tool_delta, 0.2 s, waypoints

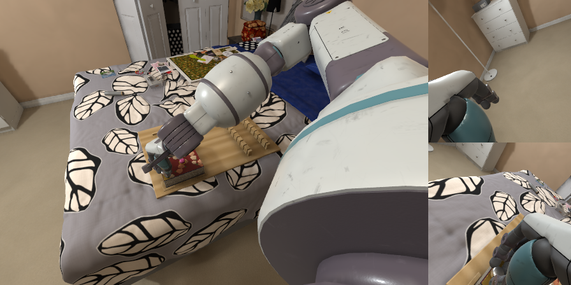R -171 530 398, 1 100 -1, -67 1 74, 11, tips 22 42 154, 35 74 155, 9 73 154. L -713 228 -61, 0 100 0, 87 0 -50, 119, tips 22 14 152, 30 -130 154, 6 -130 154. Base. Head -60 45. Camera 1302, 0 71 71, 100 0 0

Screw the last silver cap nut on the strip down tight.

R501501500500499552489t501514496i498493498m500494497 L500499500500500500500 B500500500 E501500
